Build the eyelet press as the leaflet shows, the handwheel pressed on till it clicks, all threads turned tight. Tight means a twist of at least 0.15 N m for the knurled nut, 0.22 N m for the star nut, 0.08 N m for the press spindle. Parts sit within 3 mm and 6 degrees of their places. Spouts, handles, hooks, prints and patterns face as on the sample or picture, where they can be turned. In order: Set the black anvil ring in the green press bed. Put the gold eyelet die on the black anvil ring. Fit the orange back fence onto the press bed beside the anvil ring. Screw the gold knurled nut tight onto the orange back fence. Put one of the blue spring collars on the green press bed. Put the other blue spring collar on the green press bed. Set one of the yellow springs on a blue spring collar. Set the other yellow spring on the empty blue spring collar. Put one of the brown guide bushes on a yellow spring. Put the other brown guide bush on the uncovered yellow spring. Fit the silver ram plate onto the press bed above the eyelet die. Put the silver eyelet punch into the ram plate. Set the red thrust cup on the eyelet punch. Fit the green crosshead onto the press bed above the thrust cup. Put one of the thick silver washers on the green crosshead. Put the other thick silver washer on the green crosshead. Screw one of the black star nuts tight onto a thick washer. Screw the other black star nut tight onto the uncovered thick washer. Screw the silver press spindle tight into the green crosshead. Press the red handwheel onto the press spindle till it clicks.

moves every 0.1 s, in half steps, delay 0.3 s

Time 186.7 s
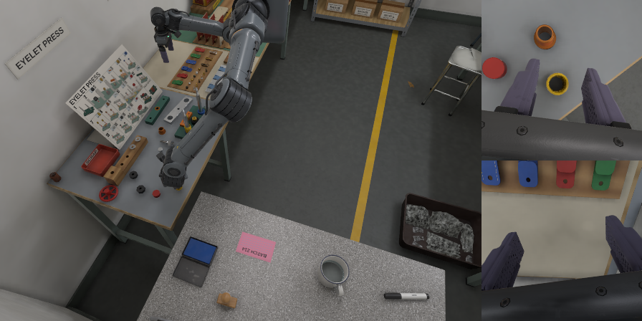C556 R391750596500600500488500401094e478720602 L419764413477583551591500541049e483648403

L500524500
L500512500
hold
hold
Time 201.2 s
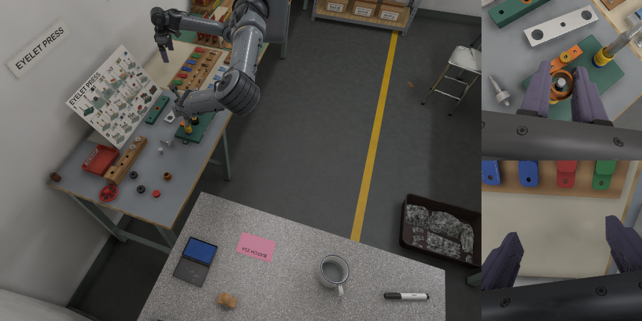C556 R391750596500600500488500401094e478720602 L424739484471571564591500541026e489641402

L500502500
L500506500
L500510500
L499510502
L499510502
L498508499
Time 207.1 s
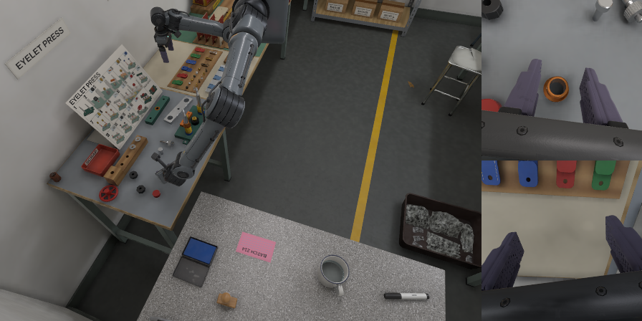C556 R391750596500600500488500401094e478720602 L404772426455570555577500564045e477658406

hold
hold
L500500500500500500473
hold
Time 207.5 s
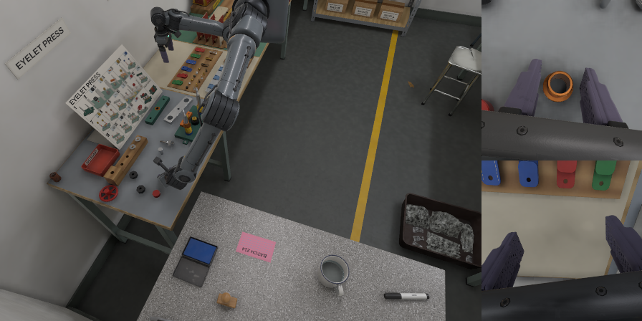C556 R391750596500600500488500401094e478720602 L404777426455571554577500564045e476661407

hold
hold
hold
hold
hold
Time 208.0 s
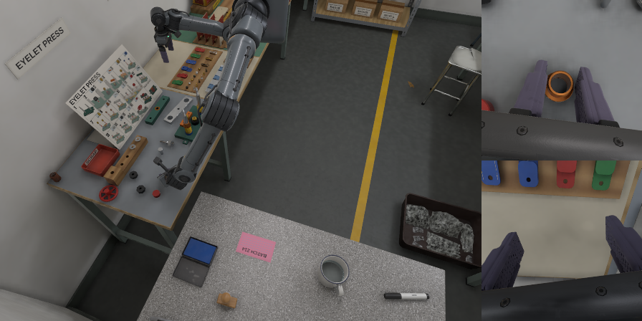C556 R391750596500600500488500401094e478720602 L404777426455571554577500564027e476661407

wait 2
Le507506498
hold
Le513506499
hold
Le513508499
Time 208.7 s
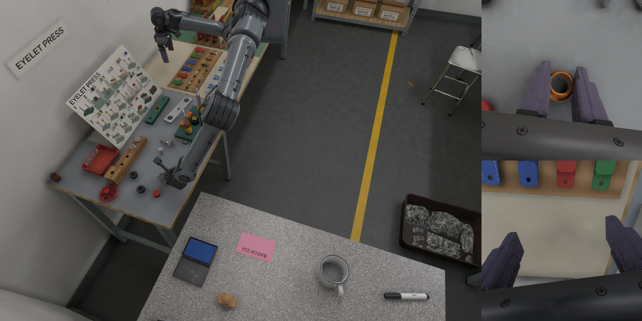C556 R391750596500600500488500401094e478720602 L404777426455571555577500564026e477662407

hold
Le513508499
hold
Le515512500
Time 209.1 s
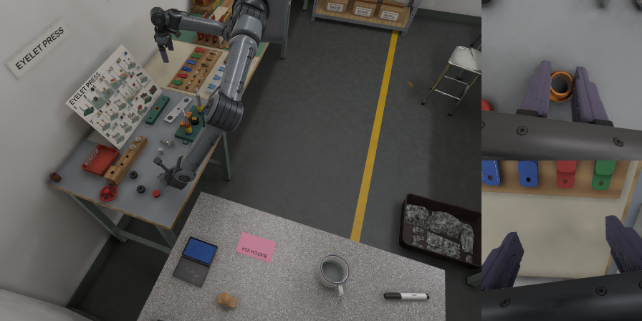C556 R391750596500600500488500401094e478720602 L404777426455571554577500564026e479663406

hold
Le514514501
Le516516502
Le518516503
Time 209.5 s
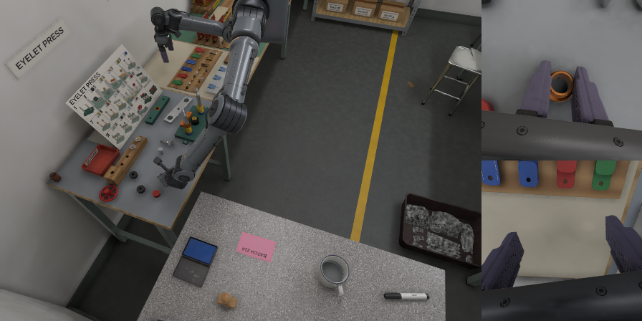C556 R391750596500600500488500401094e478720602 L404777426455571554577500564026e482665406

Le516518502
Le517520505
Le517522507
Le517524507
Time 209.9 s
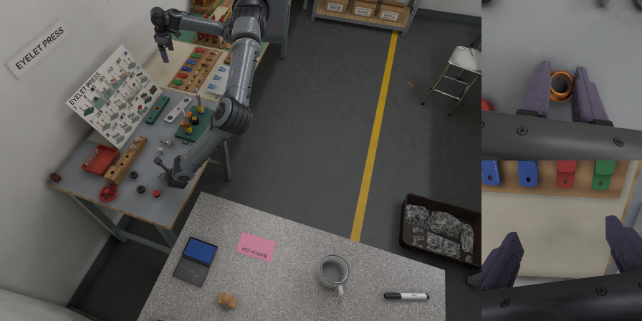C556 R391750596500600500488500401094e478720602 L404777426455571554577500564026e486669407

Le516528508
Le515530510
Le515532512
Le514534514
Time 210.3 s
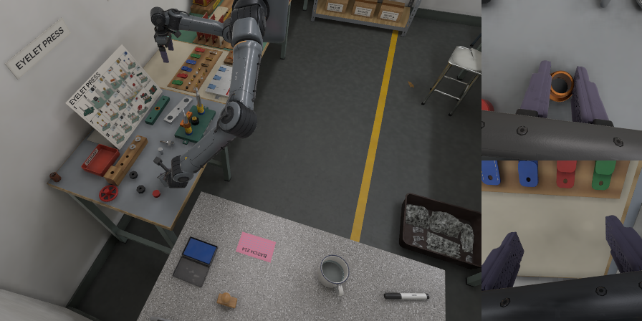C556 R391750596500600500488500401094e478720602 L404777426455571554577500564026e490675408

L500494500e511524511
L500476500e510492496
L502460507500502500500e514464482
L509448525500506500500e521456478
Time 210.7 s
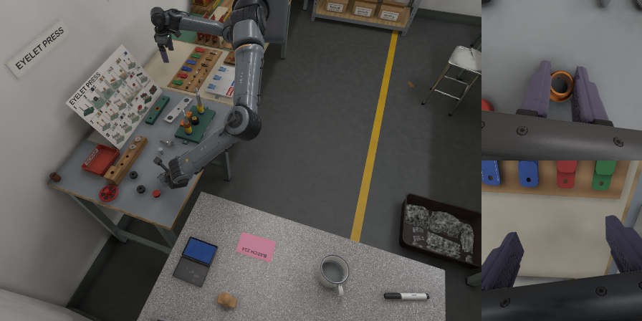C556 R391750596500600500488500401094e478720602 L404777426455571554577500564026e493681411

L520444547502510501500e531458482
L532444566502514501500e536462486
L540446578500518500500e538470491
L546444580500520500500e542484497
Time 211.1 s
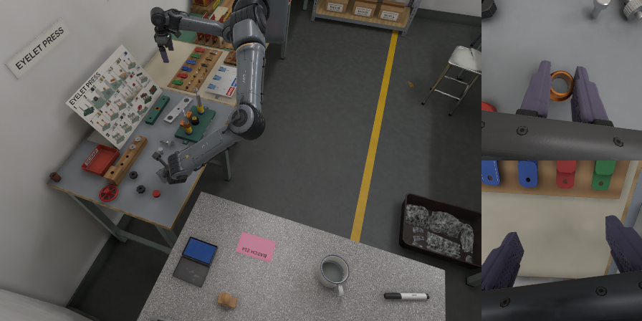C556 R391750596500600500488500401094e478720601 L406767429457571556579500561026e498673407

L548444579503518499500e544496502
L550446576503518499500
L550446576500518500500e538502507
L547444577500518500500e540518514
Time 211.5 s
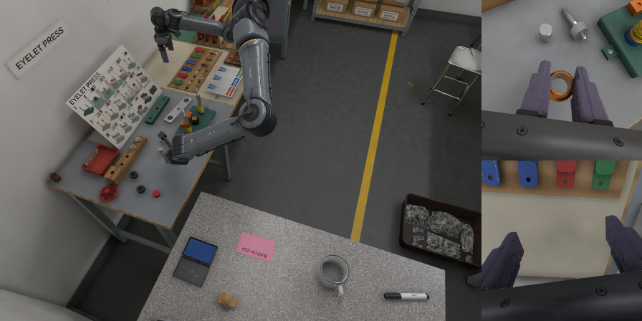C556 R391750596500600500488500401094e478720602 L415755446464571561586500550026e508668406

L546444579502518501500e531534519
L544446578502520501500e522528515
L541446581500520500500e507510505
L536448583501518498500
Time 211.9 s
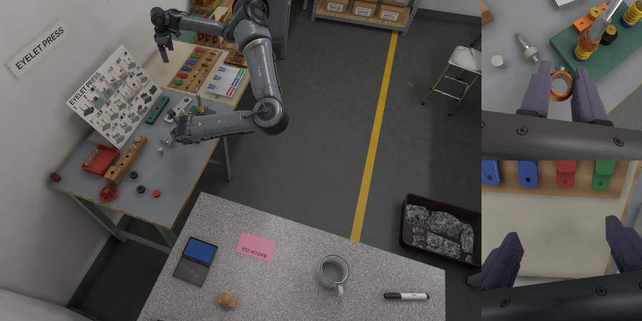C556 R391750596500600500488500401094e478720602 L426743463473571565592500539026e516672409

L530454587503518499500
L525460594502518501500
L518462595500514500500
L509462596500508500500
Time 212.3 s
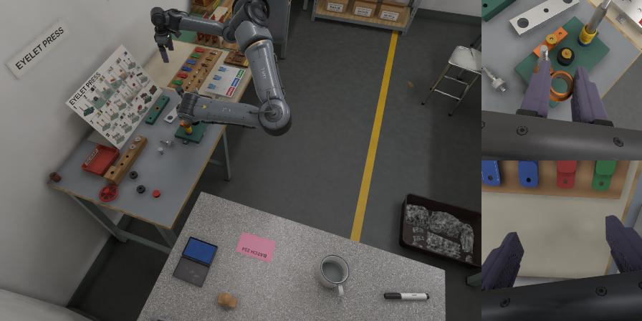C556 R391750596500600500488500401094e478720602 L435731482482571568597500525026e515673409

L502466587
L497480561
L496492537e461498500
L495498528e483544515
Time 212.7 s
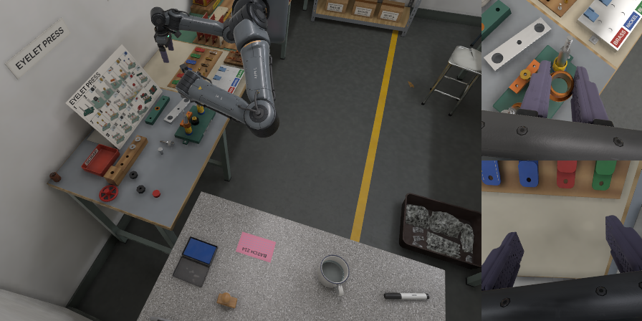C556 R391750596500600500488500401094e478720602 L438723503488571569599500516026e500669406

L495498528e501614548
L496514533e504628562
L496538537e495586550
L497556525e505550532
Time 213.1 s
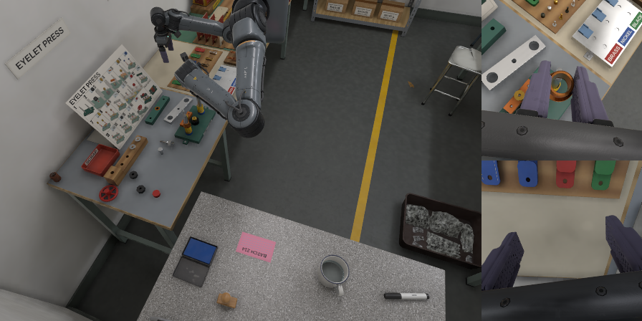C556 R391750596500600500488500401094e478720602 L437721511488571569599501516026e495680410

L499566508
L502562501
L501544498
L498524499
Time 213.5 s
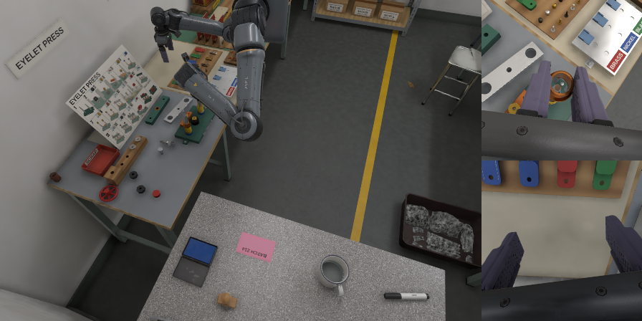C556 R391750596500600500488500401094e478720602 L437730518488571570599500516026e497694419

hold
hold
L501500498
hold
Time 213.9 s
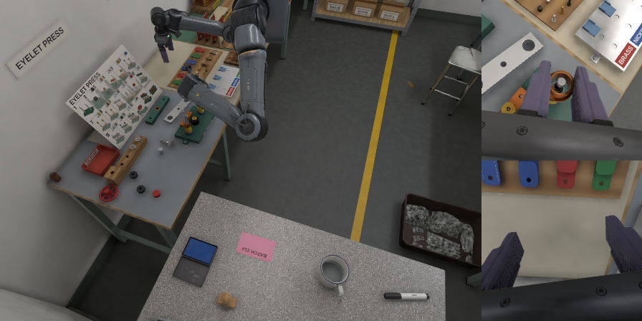C556 R391750596500600500488500401094e478720602 L437739518488571570599500516026e499696420

hold
L500502500
L500506500
L500510500
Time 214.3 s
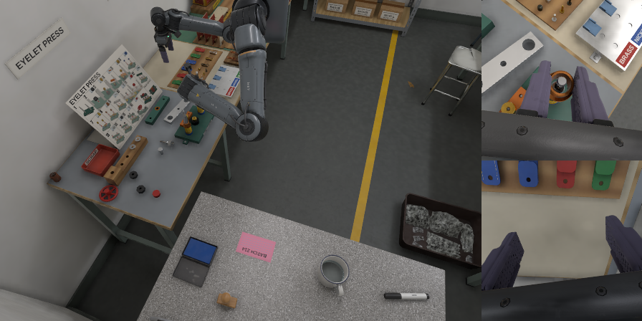C556 R391750596500600500488500401094e478720602 L437739518488571570599500516026e499696420

L500510500
L500508500
L500508500
L500508500
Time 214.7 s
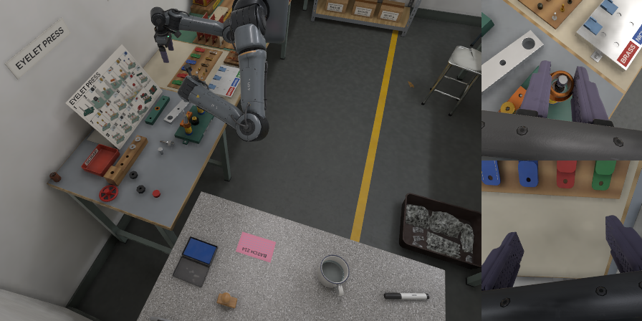C556 R391750596500600500488500401094e478720602 L437741518488571570599500516026e500696421

L500508500
L500508500
hold
hold
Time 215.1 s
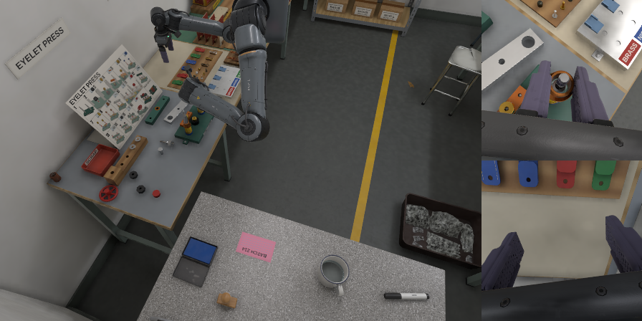C556 R391750596500600500488500401094e478720602 L437743518488571570599500516026e500697421

hold
L500512500
L500528500
L500542500
L500552500
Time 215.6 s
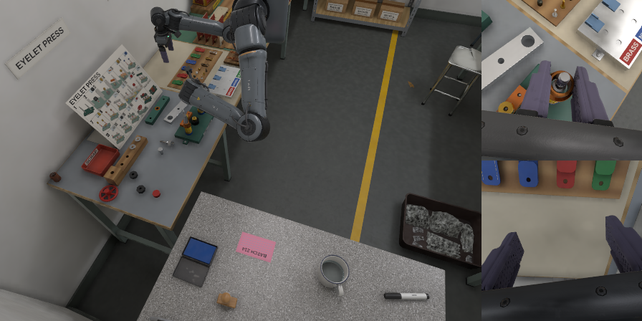C556 R391750596500600500488500401094e478720602 L437744518488571570599500516026e501697422

L500548500
L502536501
L500524500
L500516500e505510509
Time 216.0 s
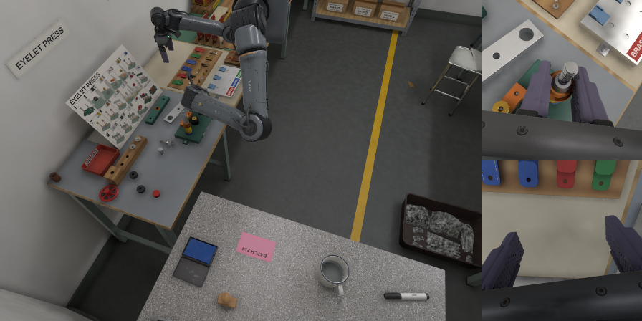C556 R391750596500600500488500401094e478720602 L437753518488571570599500516026e503700424

Le504506506
hold
hold
hold
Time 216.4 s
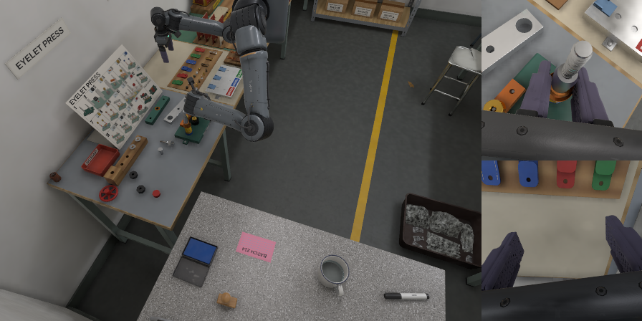C556 R391750596500600500488500401094e478720602 L437758518488571570599500517026e504702426

L500500500501500498511
hold
hold
hold
hold
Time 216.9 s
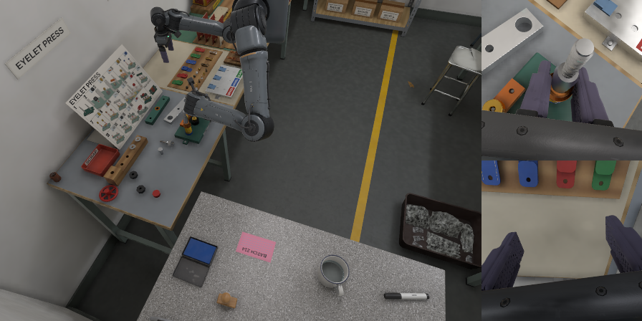C556 R391750596500600500488500401094e478720602 L437758518489571570599500516026e504702426

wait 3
L501482498
L500462494497502501500
L502450473492508499500
L505446450487512499500
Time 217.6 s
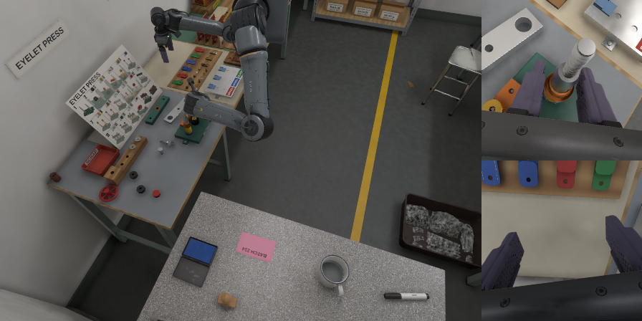C556 R391750596500600500488500401094e478720602 L437758518489571570599499517037e504701425

L501454438483514500500
L492468439482516497527e446442462
L472484452482518497500e423446472
L456500465481518499500e412460489
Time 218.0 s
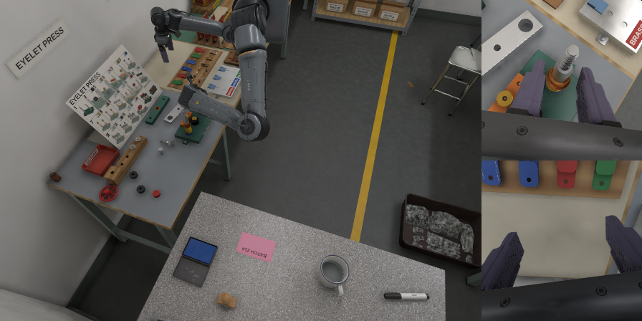C556 R391750596500600500488500401094e478720602 L438747510493576565599501510037e498691417

L448508486480518501500e411494514
L446510507480516501500
L445512519480516501500
L441518528480518503500e403518556
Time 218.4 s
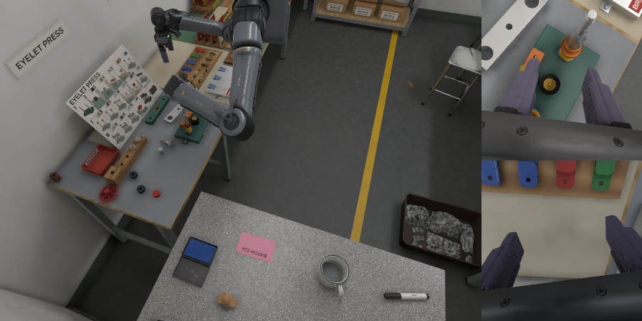C556 R391750596500600500488500401094e478720602 L430745500502585553600500497064e480684414

L438526536479520505500e391488552
L437536540476522506500e388480561
L437544546474524507500e392484578
L439548556473524509500e398482589
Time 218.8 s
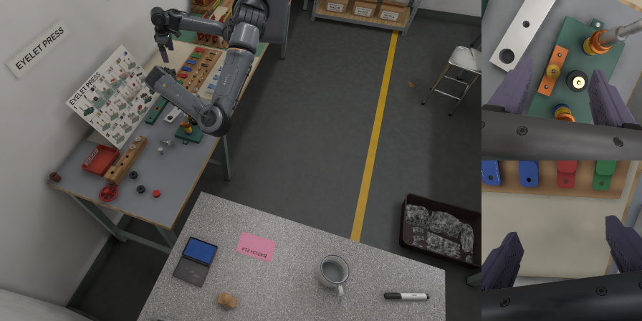C556 R391750596500600500488500401094e478720602 L418748505507592540599500483064e459688426

L444548560475522509500e407476592
L460542553479520509500e426474585
L477534547481516510500e445476573
L503530529484514509500e466482549
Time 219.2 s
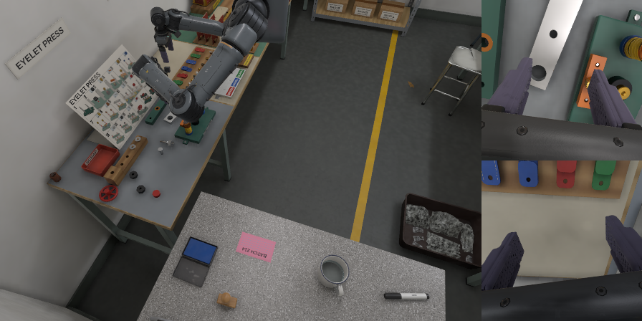C556 R391750596500600500488500401094e478720602 L404758516507598520594500466064e436683445

L527526513486514507500e482486525
L535522499489510506500e488486508
L529516492492508503500e490484503
L517510494e496490500
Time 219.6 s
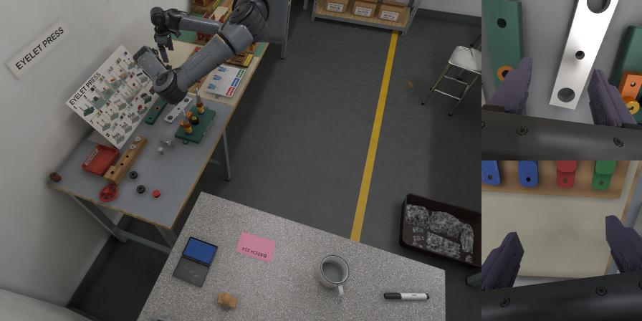C556 R391750596500600500488500401094e478720602 L401766525503600505589500454064e427679457

L505502498499502502500
hold
hold
L502514501e495496507
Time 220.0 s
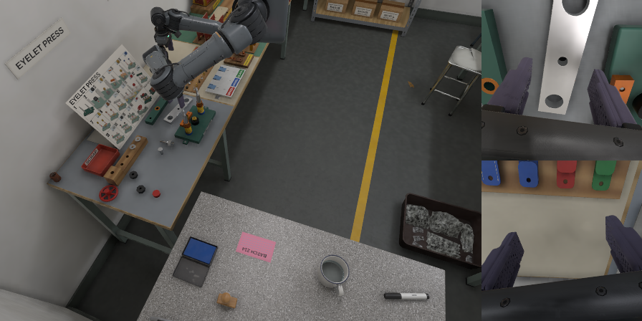C556 R391750596500600500488500401094e478720602 L406769524500600500587500450064e426677457

L501528503e491492512
L499538502
L499542502
L502538501
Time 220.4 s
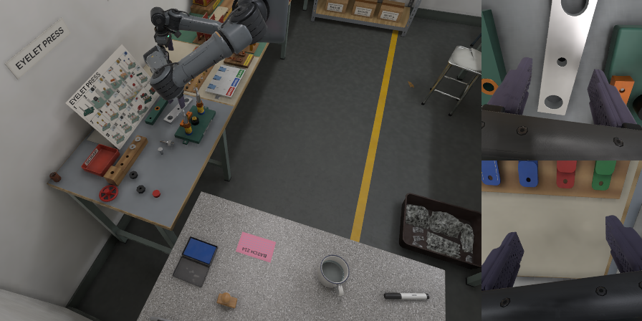C556 R391750596500600500488500401094e478720602 L407771524500600500586500450064e425676458

L500526500
L500512500
hold
hold
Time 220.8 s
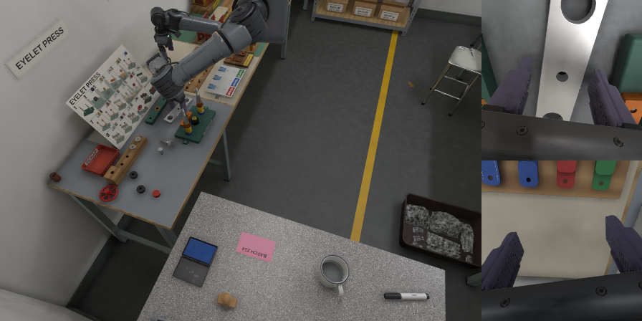C556 R391750596500600500488500401094e478720602 L407779524500600500586500450064e426679460

L500500500500500500473
hold
hold
hold
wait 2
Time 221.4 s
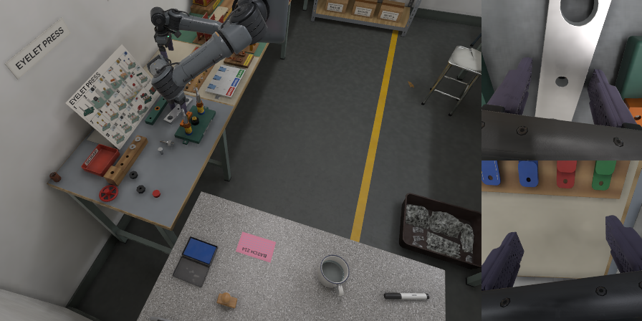C556 R391750596500600500488500401094e478720602 L407780524500600500587500450064e426679460

hold
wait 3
L501480498
L503458497
L510434487500498500500e491458475
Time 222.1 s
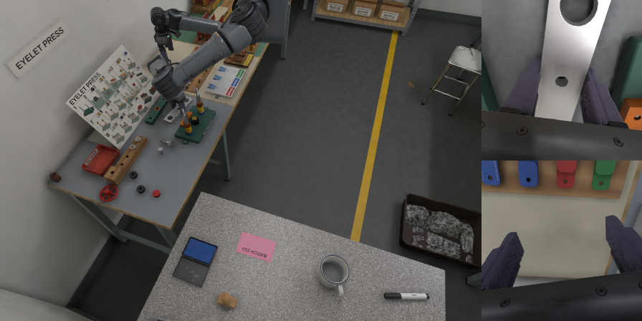C556 R391750596500600500488500401094e478720602 L407780524500600500586500450046e426679460

L521416474498496499500e485430466
L528406468498494499500e482406463
L531404465501492498500e492410460
L533404466501492498500e498406461
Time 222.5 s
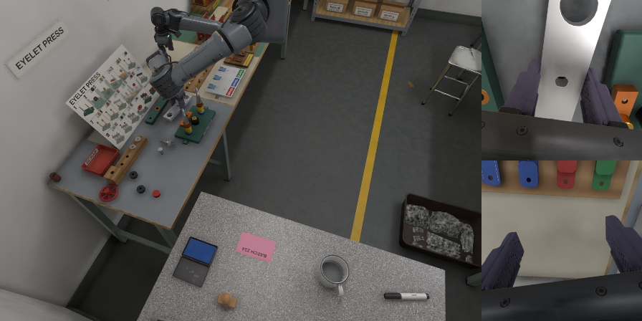C556 R391750596500600500488500401094e478720602 L409770522500600500587501451046e424670455

L533406466500494500500e503402465
L530406467498494499500e508406469
L532406468499494497500e517408468
L533412466501494498500e527416464
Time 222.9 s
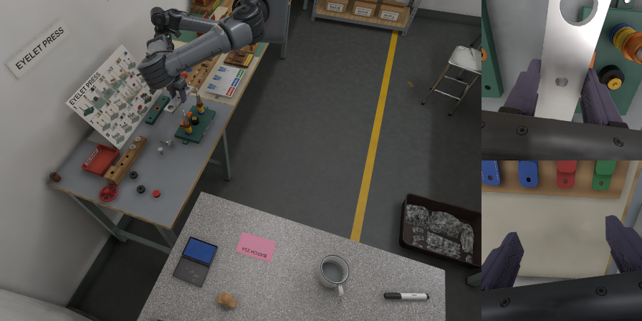C556 R391750596500600500488500401094e478720602 L416749515500600500589501455046e423649446

L534424464500494500500e533434461
L534450464500492500500e533464466
L533478466500492500500
L529512471501494498500
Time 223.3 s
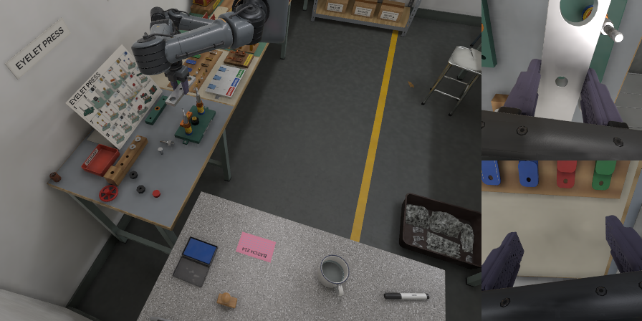C556 R391750596500600500488500401094e478720602 L423729507500600501591500460046e429632438

L523542475498496499500
L514572486498498499500
L505588498
L500586500
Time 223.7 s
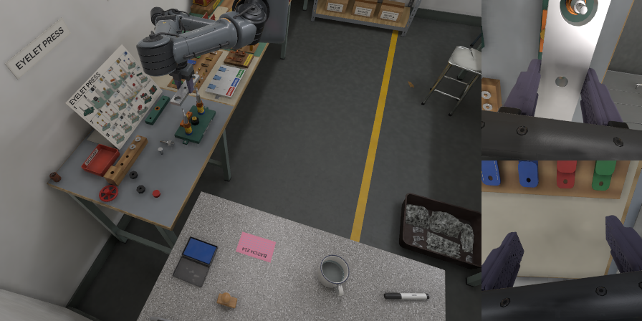C556 R391750596500600500488500401094e478720601 L430728500500600500593500464046e434634432

L500574500
L500554500
L500534500
L499514497
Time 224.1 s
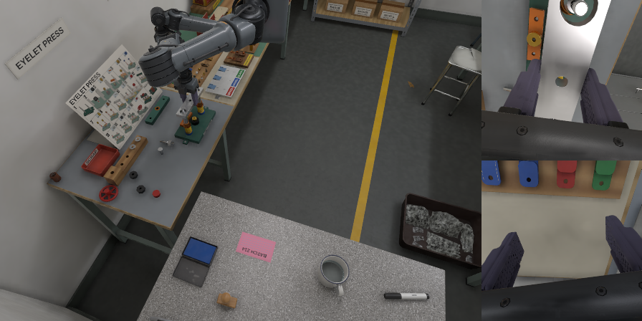C556 R391750596500600500488500401094e478720602 L431746499501600500594499465046e431645434

L498502499
hold
hold
hold
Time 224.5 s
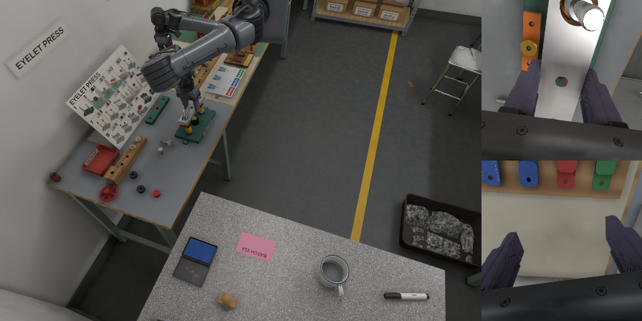C556 R391750596500600500488500401094e478720602 L431753499500600500594500465046e431648434

L500502500
L500508500
L500510500
L500508500
L500508500
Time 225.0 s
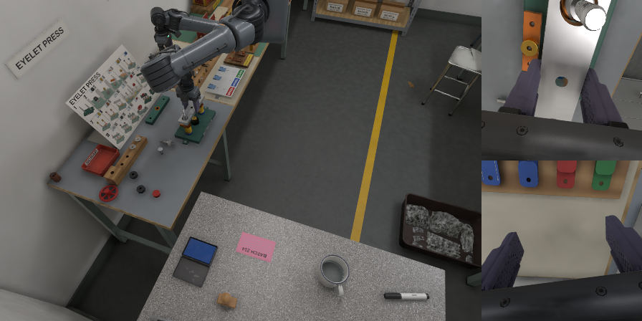C556 R391750596500600500488500401094e478720602 L431754499500600500594500465046e431649435

L500508500
L500508500
L500508500
L500510500
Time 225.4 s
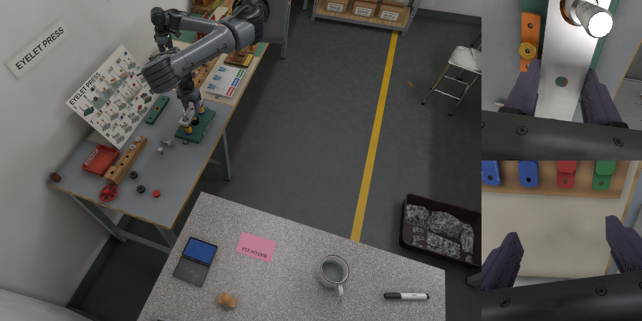C556 R391750596500600500488500401094e478720602 L431756499500600500594499465046e431650435

L498510499
L498508499
L500508500
L500508500
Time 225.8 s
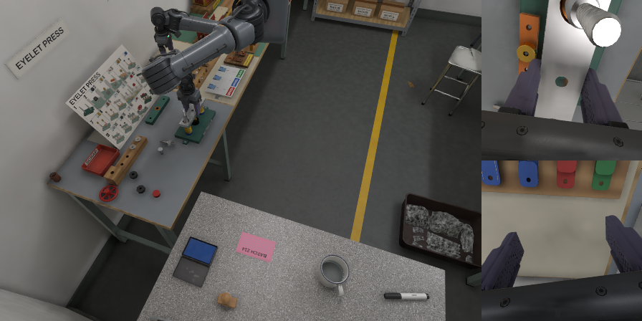C556 R391750596500600500488500401094e478720602 L431759499500600500594500465046e431652436

hold
hold
hold
L501502498500500500510
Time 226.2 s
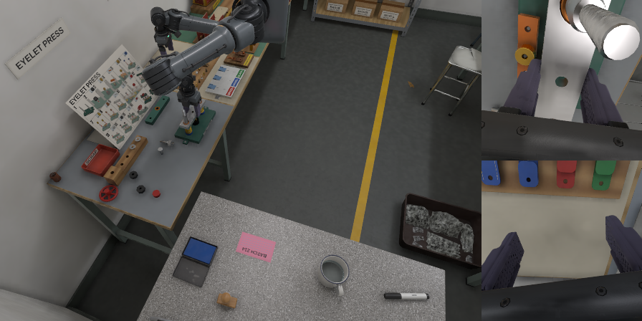C556 R391750596500600500488500401094e478720602 L431761499500600500594500465046e430652436

hold
hold
hold
hold
hold
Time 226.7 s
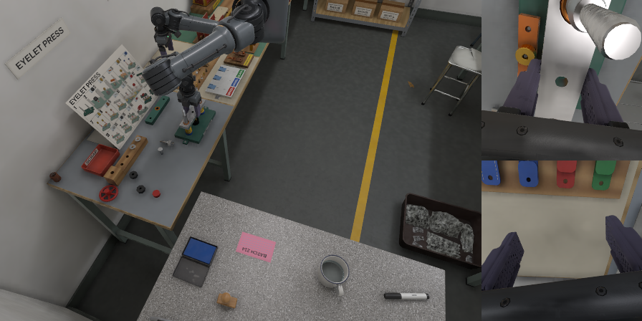C556 R391750596500600500488500401094e478720602 L431761499500600500594500465056e431653436

L500480500
L497460501
L490444504
L480440507
L460458508500500500500
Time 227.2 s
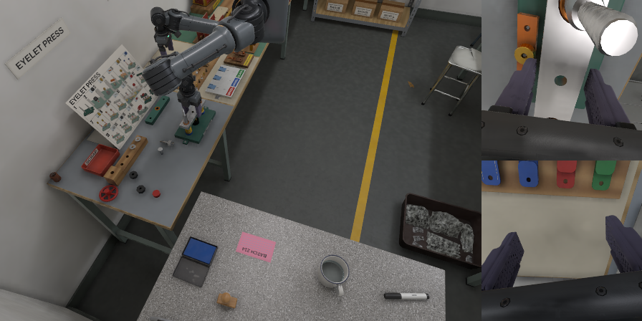C556 R391750596500600500488500401094e478720602 L431758499500600500594500465056e431650435

L439484506500498500484
L426508492
L421520471500496500500
L432526443500490500500e518502477
